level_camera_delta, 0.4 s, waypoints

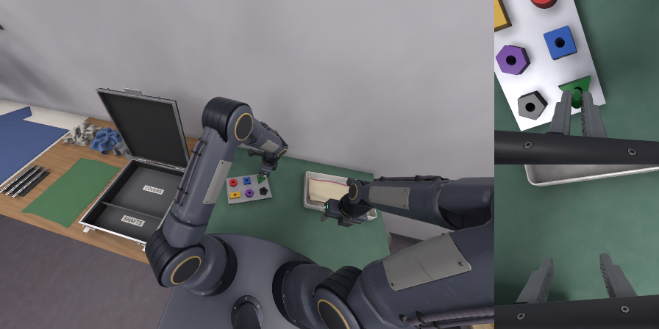R 315 622 190, 0 100 0, 97 0 -24, 54. L 71 698 443, -19 98 5, 25 0 97, 11. Base. Head 14 54. Camera 1577, 0 81 58, 100 0 0

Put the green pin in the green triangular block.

L498500500500500500490 B500500500 E500499
